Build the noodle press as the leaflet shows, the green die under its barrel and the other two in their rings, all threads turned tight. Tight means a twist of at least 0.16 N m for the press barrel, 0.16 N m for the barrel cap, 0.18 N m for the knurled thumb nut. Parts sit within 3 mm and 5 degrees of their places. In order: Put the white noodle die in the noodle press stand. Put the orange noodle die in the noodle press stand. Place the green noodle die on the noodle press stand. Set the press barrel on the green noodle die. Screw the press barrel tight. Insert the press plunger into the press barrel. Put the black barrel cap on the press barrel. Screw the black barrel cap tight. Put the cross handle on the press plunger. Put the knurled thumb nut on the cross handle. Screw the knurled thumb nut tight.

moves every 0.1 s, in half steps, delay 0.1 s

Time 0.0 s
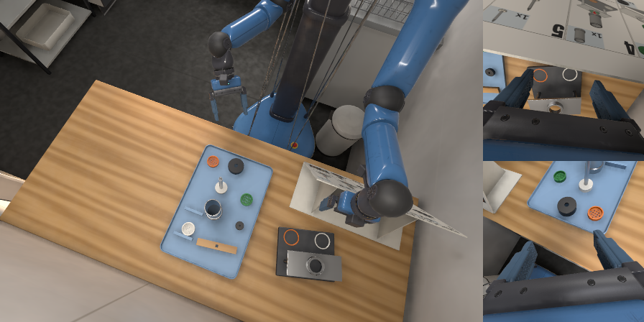C570 R503698361517571431403501476094e545663462 L581680275500600500594500466094e607645346

hold
L498500492
L494504481500500500474
L485504458498500501500
L476500436
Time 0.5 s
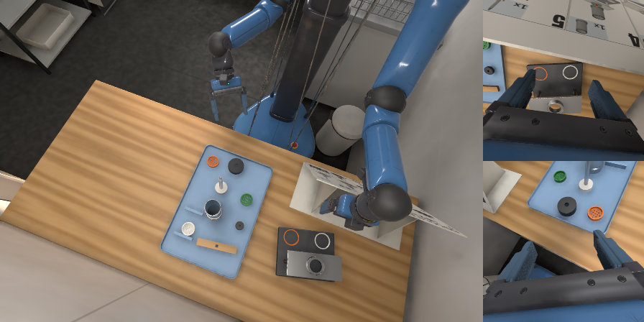C570 R503698361517571431403500476094e545663462 L580680270500600500594500466073e606641343

L478496440
L485494463500500500500
L493496483
L497496497500500500500
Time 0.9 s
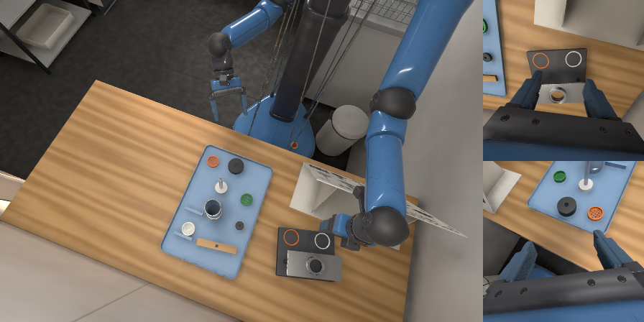C570 R503698361517571431403501476094e545663462 L576680261500600500594500466068e603632335

L500498500
hold
hold
L500500500 B501498497
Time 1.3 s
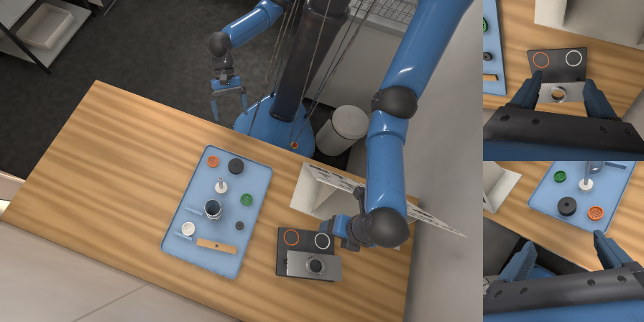C570 R503698361517571431403501476094e545663462 L576680261500600500594500466068e603632335

B504494488
B508488476
B511482465
B514476455
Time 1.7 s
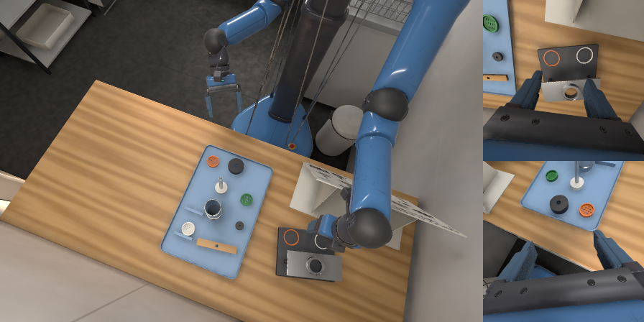C570 R493698365512571430401500483094e541663463 L560680260499600500591501459068e590632333

R492502501 B517470446
B520466438
B521463432
B522461427
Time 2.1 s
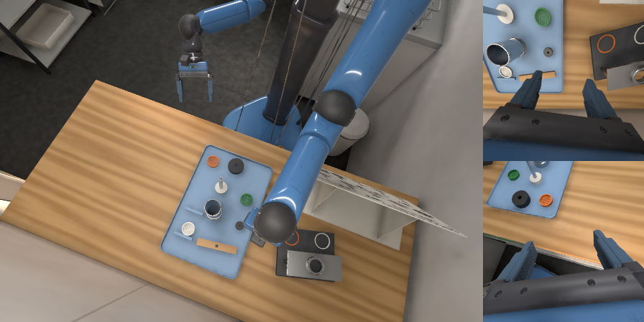C570 R463698381499571429400500501094e529663469 L509680266500600500582500443068e554632331

B522460424
B522459423
B522460425
B522461428
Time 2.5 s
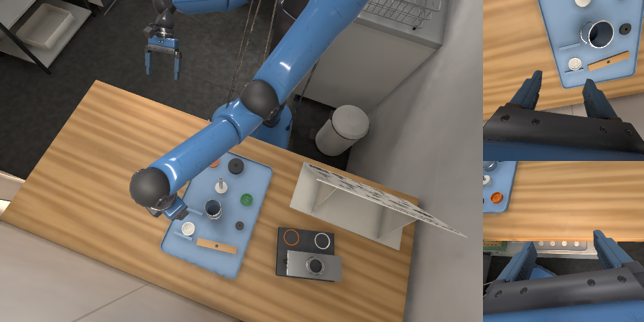C570 R432698409483571431403501525094e517663478 L449680286500600500567500425068e509632339

B521464433
B519468439
B516473447
B513477457
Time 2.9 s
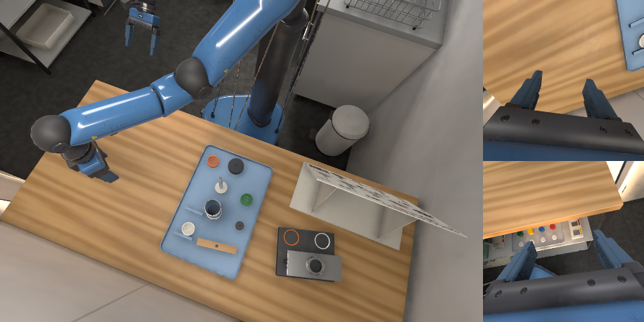C570 R412699436471571436409501542094e509663488 L405680313501600500551500414068e474632353

B510483467
B507489478
B503495490
hold
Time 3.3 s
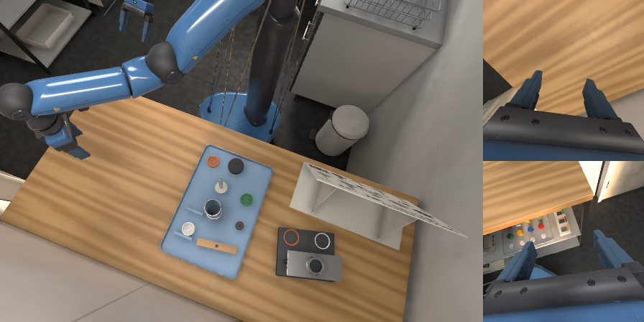C570 R406698448466571438413501549094e506663492 L391680325501600500545499411068e462632360

hold
hold
hold
hold
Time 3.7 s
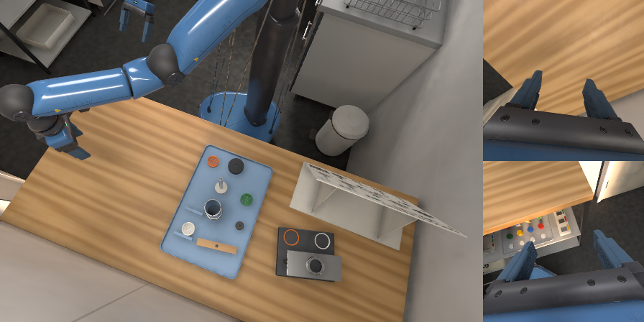C570 R407698447466571438413500549094e506663492 L392680324500600500545500411068e462632360

L507492495498508499500
L523488481497520501500
L548504456495542501500
L572522435490562501500
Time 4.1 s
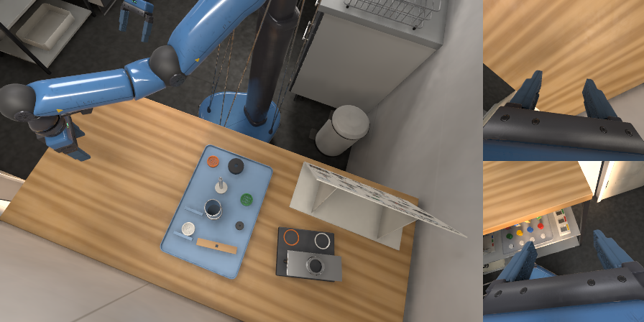C570 R407698448466571438413501549094e506663492 L397679320499600497529498404068e466635359

L582536430488570500500
L581540431487570499500
L580542433486570496500
L579542435484570495500
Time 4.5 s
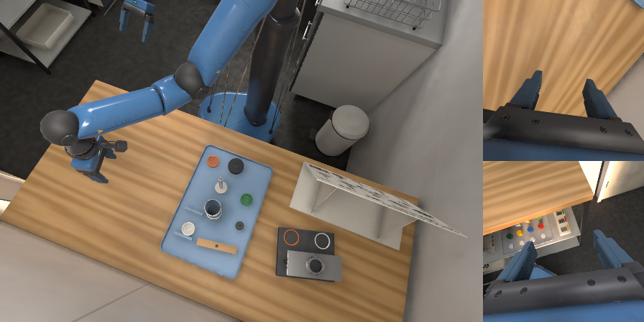C570 R407698447466571438413501549094e506663492 L415688304496599489476489404068e480646357

L579542435482570492500
L582542434481570489500
L585540433482568487500
L588540435483568486500
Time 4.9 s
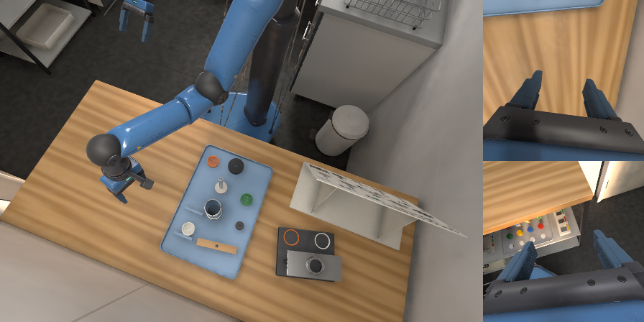C570 R407698447466571438413501549094e506663492 L433697289495597478430481431068e492653358

L587538437482566483500
L587538437481566480500
L589540438482564478500
L588542440485560478500
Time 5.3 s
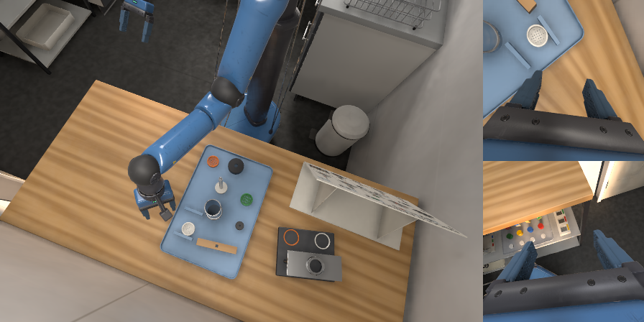C570 R407698447466571438413501549094e506663492 L453706275495595469404487476068e502657359

L577542447487552479500
L559544458489540482500
L534536473494524490500
L514526487496510495500
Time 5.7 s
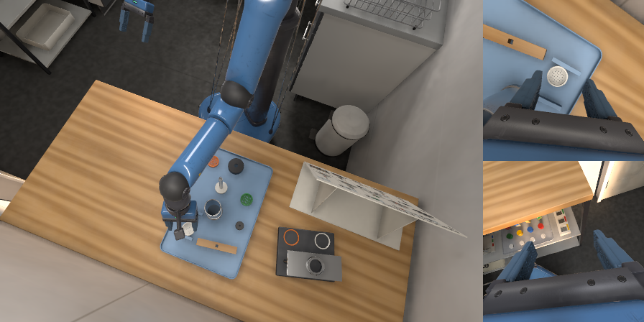C570 R407698447466571438413500549094e506663492 L466715266497593463400499507068e507658357

L504512498
L499504502500500500500
hold
hold
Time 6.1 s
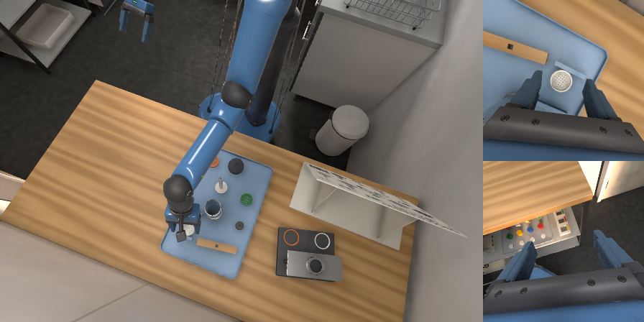C570 R407698447466571438413501549094e506663492 L467717266497593463400500509068e507658357

L501508498
L502520497
L500528496500502500500
L499532497
L500532500
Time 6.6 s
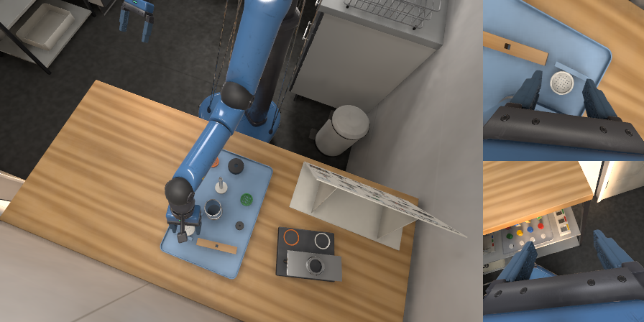C570 R407698447466571438413501549094e506663492 L467722265496593463400500509068e507657356

L502528501500500500460
L502518501500500500460
L500508500500500500460
hold
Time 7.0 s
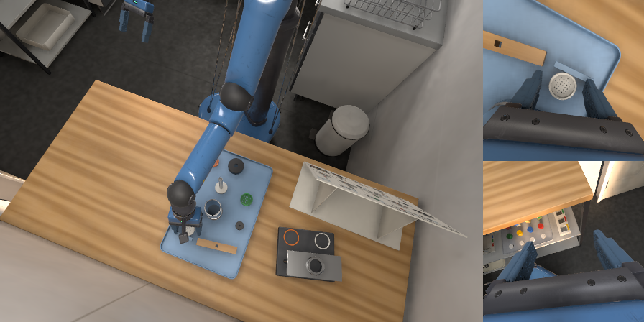C570 R407698447466571438413501549094e506663492 L467727265496593463400500509068e507657356

L500502500500500500460
L500500500500500500460
L500500500500500500490
L500500500500500500490
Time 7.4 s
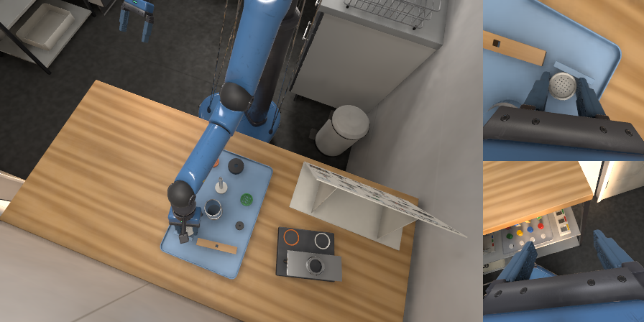C570 R407698447466571438413501549094e506663492 L467727265496593463400500509045e506657356

L500500500500500500490
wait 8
L500490500
L499478502
L499468502
L502462501
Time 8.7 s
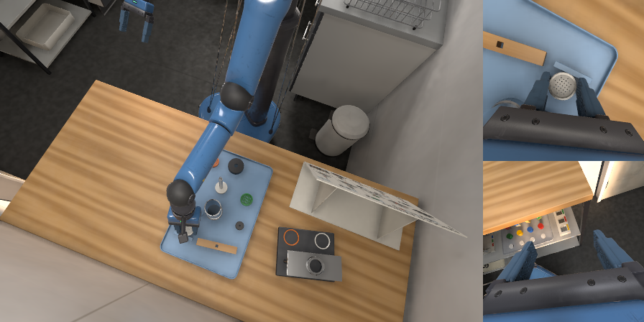C570 R407698447466571438413501549094e506663492 L467723265496593463400500509045e507658356

L506452497498498499500
L512438491498496499500
L531414479498490499500
L553396468494484499500
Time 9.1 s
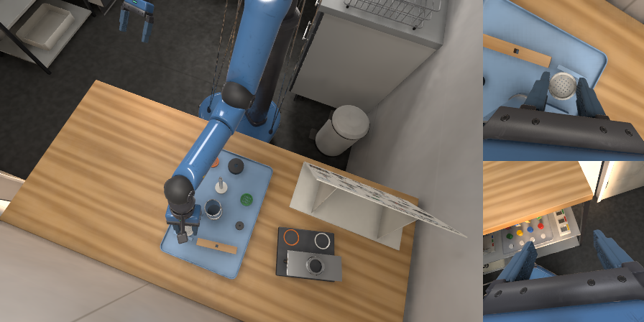C570 R407698447466571438413501549094e506663492 L470709263498592461400500506045e508658356

L570394459492480498500
L577398454492476498500
L583400453489472498500
L584400454486472501500
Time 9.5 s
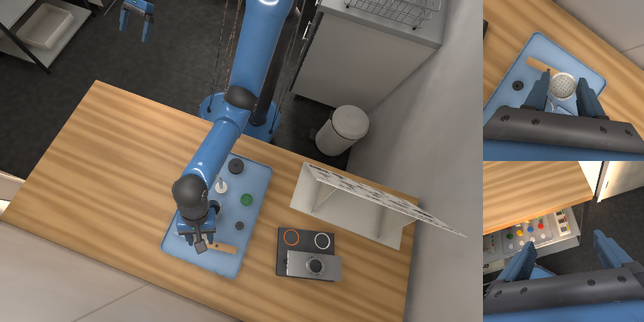C570 R407698447466571438413501549094e506663492 L487686254506589455401501488045e511656351

L583400456485472503500
L583398460485470503500
L581396464482468503500
L583396465479468504500
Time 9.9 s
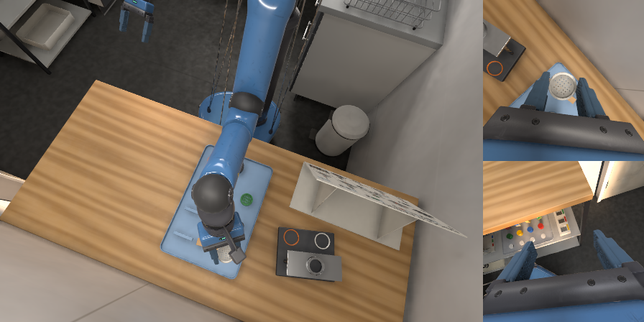C570 R407698447466571438413501549094e506663492 L505663245515583447406495466045e514652344

L583396467480468507500
L582396469480470507500
L585398468480472507500
L589402466481476505500
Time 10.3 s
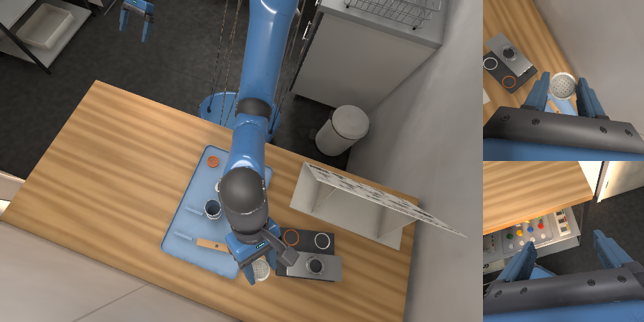C570 R407698447466571438413501549094e506663492 L524640238524576439417483447045e519646335

L593408463484482504500
L591418462489488503500
L572442472495494501500
L545466482
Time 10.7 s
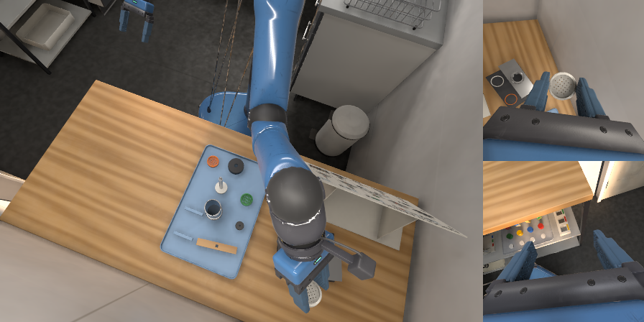C570 R407698447466571438413501549094e506663492 L542623230528571435423476441045e526637325

L519486490
hold
hold
L499498502
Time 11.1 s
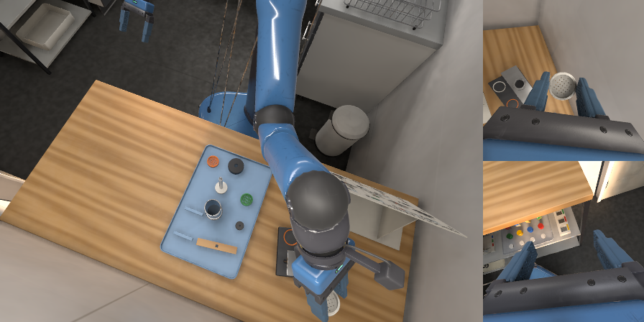C570 R407698447466571438413501549094e506663492 L545621229528571435423477441045e528636324

hold
R502504501 L502504501
R500512500e500514500 L500514500e499514502
R500522500e500526500 L500522500e500524500
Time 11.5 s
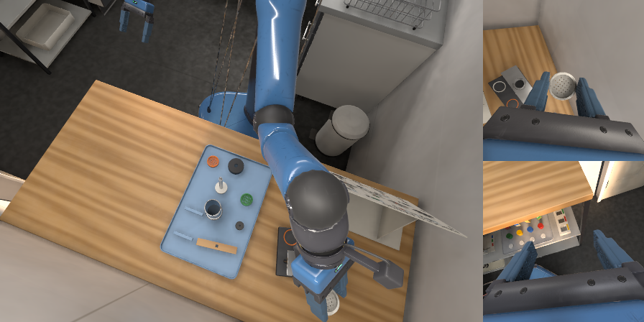C570 R407700447466571438413501549094e506664492 L545623229528571435423476441045e528637324

R500530500e500534500 L499530502e498532499
R500538500e500538500 L499536502e500538500
R500544500e500542500 L500546500e499544502
R500550500e500542500 L500552500e500548504
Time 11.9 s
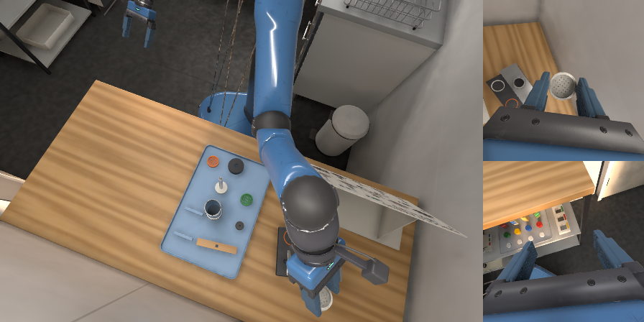C570 R407708447466571438413501549094e506672492 L545631229528571435423477441045e528646324

R500550500e500540500 L500548500e500546504
R500542500e500540500 L500542500e499542502
R500538500e500540500 L500538500e500540500
R500540500e500540500 L500538500e500540500
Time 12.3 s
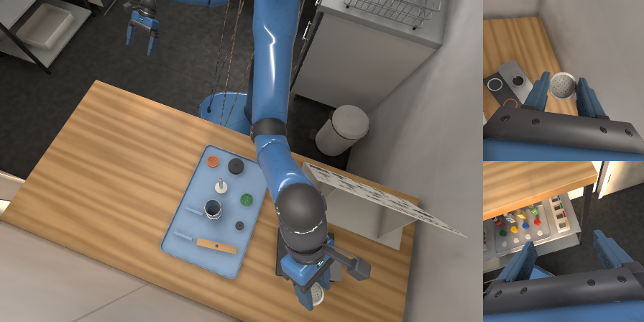C570 R407718447466571438413501549094e506681492 L545642229528571435423477441045e528655325

R500538500e500540500 L500536500e500538500
R500540500e500540500 L500538500e500540500
R499538502e500540500 L500538500e500540500
R499536502e500540500 L500538500e500540500
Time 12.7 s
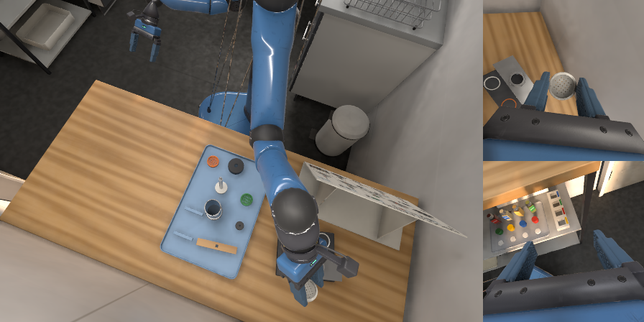C570 R407727447466571438413501549094e506690492 L545650229528571435423477441045e528664325

R500538500e500540500 L500538500e500540500
R500540500e500540500 L500538500e500540500
R502542501e500540500 L500540500e500540500
R500538500e500540500 L502538501e500540500
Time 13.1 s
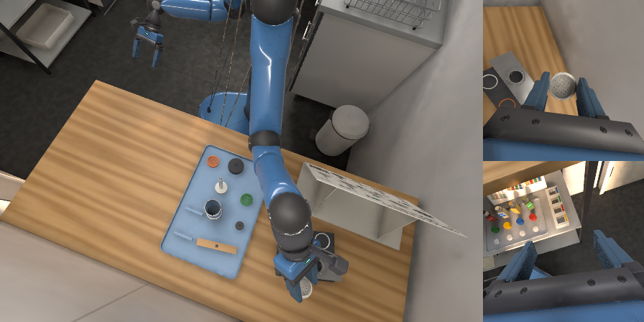C570 R407736447466571438413501549094e506699492 L545659229528571435423477441045e528673325

R500538500e500540500 L502540501e500540500
R500540500e500540500 L500540500e499540502
R500538500e500540500 L499538502e498540499
R500540500e500540500 L499538502e500540500
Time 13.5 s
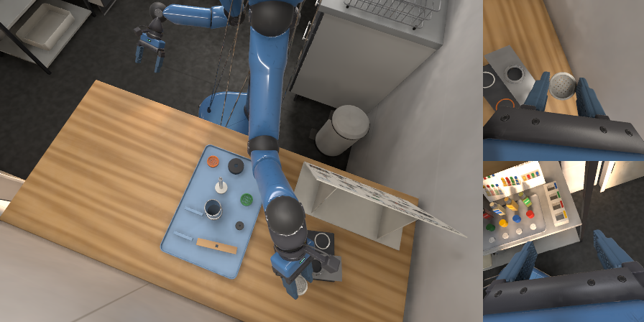C570 R407745447466571438413501549094e506708492 L545668229528571435423477441045e528682325

R500538500e500540500 L500538500e500540500
R500538500e500540500 L500538500e500540500
R500540500e500540500 L500538500e500540500
R500540500e500540500 L500538500e500540500
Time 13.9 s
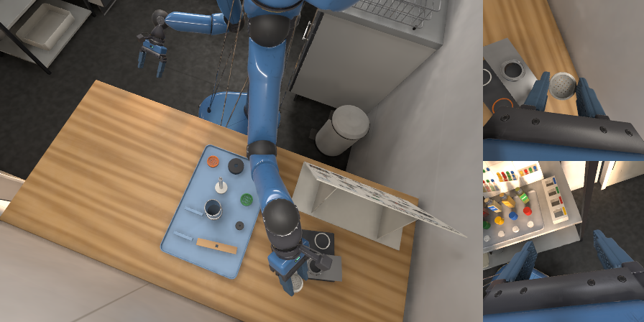C570 R407754447466571438413501549094e506717492 L545677229528571435423477441045e528691325

R500538500e500540500 L500538500e500540500
R501536503e500540500 L500536500e499538497
R501528503e500540500 L500530500e500536496
R500518500e500530500 L500518500e500526496
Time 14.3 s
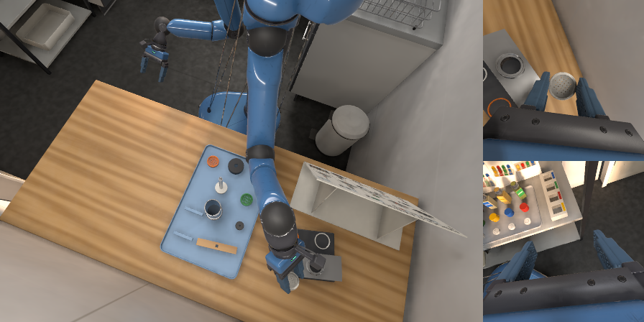C570 R407762447466571438413501549094e506726492 L545685229528571435423477441045e528699324

R500510500e499514502 L502508501
R500504500
L499502502
hold
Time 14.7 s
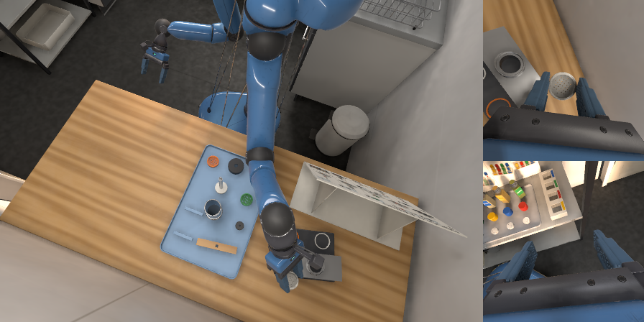C570 R407763447466571438413500549094e506728492 L545686229528571435423477441045e528701324

hold
hold
L502484501500498500500
L510464506500496500500
L539452520505486499500
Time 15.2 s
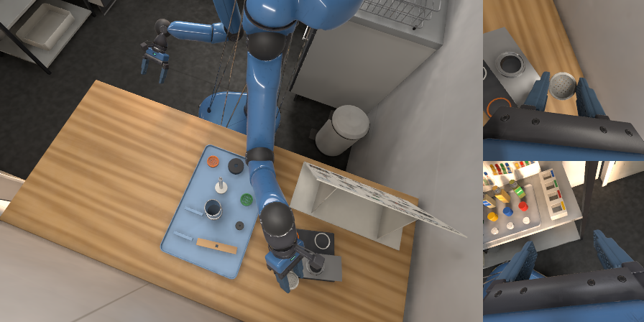C570 R407763447466571438413501549094e506728492 L546682230529571436424476440045e528699322

L572458539513474498500
L591494555517468494500
L595536564522468490500
L590562568523474488500
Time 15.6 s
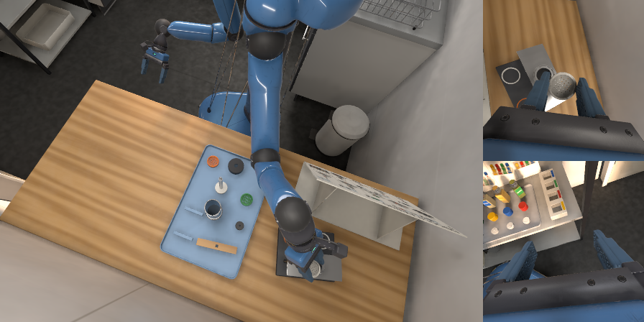C570 R407763447466571438413501549094e506728492 L564681241544576452438488423045e533696321

L582574570524480486500
L572580572529486486500
L561586570530492492500
L540598555528498504500
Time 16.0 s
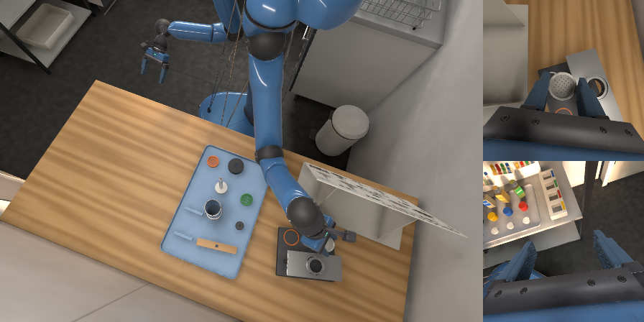C570 R407763447466571438413501549094e506728492 L580698256555579474446509416045e538706330

L519604532521502519500
L495588497509502533500
L480564470499502538500
L486540471496502528500
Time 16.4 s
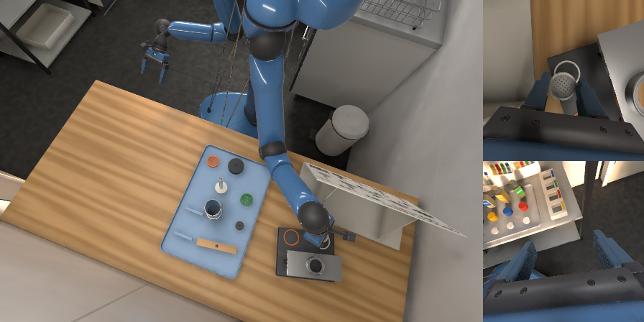C570 R407763447466571438413501549094e506728492 L580717257537591480443505418045e542708333

L502524485496500514500
L506510494
hold
hold
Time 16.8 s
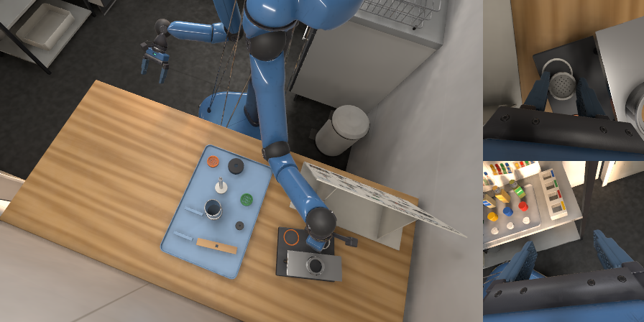C570 R407763447466571438413501549094e506728492 L580721255531593479443500418045e544708333

L509500501498502499500
L517500498
L522500499
L521502500
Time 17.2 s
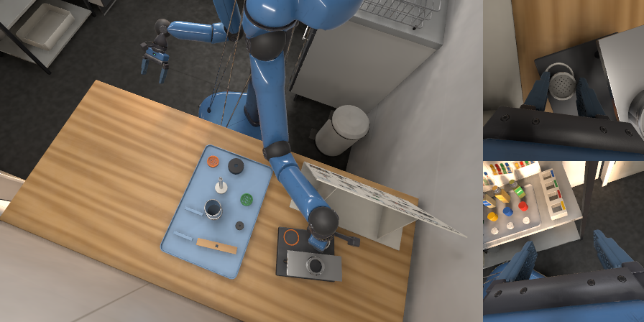C570 R407763447466571438413501549094e506728492 L584721255531593478443500418045e545707333

L513504501
L507504500
L503506499
L500508500
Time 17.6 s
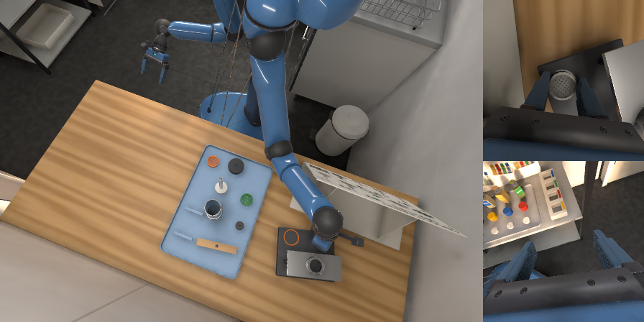C570 R407763447466571438413501549094e506728492 L586722255531593478443500418045e546707334

L500506500
L500504500
hold
hold
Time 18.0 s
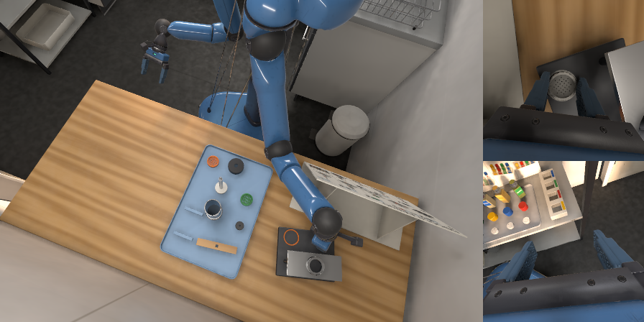C570 R407763447466571438413501549094e506728492 L586723255531592478443500418045e546708334

L500500500500502500513
hold
hold
hold
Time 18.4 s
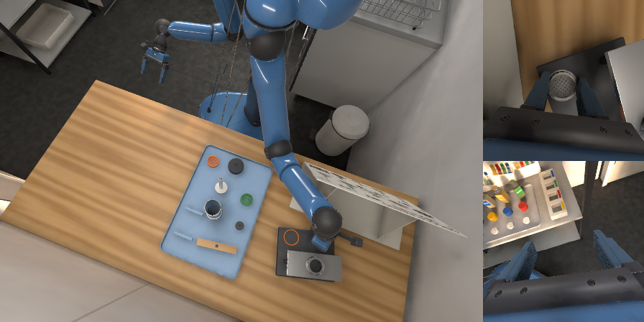C570 R407763447466571438413501549094e506728492 L586723255531592478442500419047e546708334

hold
hold
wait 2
L497486501
L495472504
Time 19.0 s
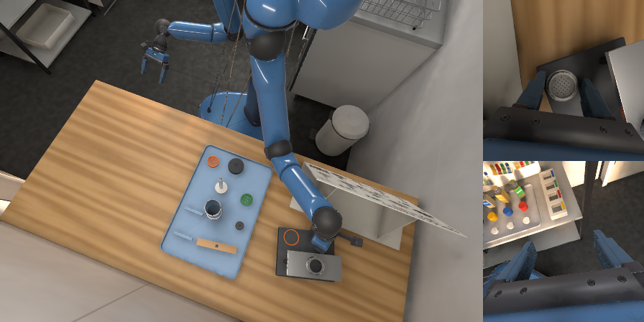C570 R407763447466571438413501549094e506728492 L585722255531593478442500419058e546708334

L492460507
L492456509499500497500
L505462519502494485500
L518466529503486471500
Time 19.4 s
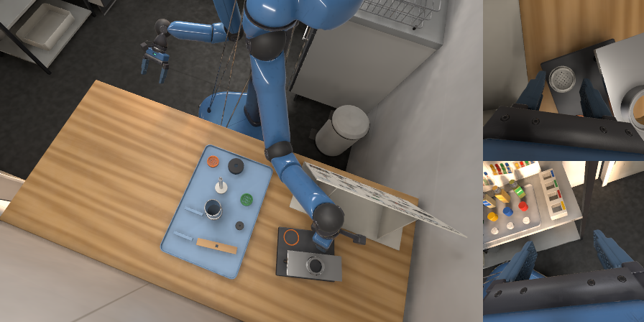C570 R407763447466571438413501549094e506728492 L585713257536591478443503418058e545707332

L516436528501482454500
L504398516495482444500
L479382484485496459500
L456388449475516483500
